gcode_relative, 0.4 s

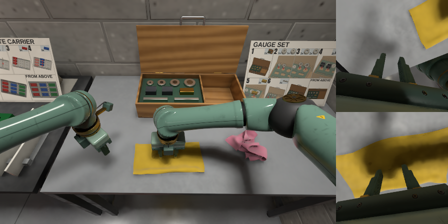R 400 -1 29, 0 0 -100, 3 -100 0, 46. L 385 225 100, -1 0 -100, -65 -76 0, 30. Base. Head 0 50. Camera 126 0 602, 64 0 -77, 0 -100 0

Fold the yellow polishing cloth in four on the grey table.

T1 G91 G1 X-0.3 Y-0.2 Z-14.0
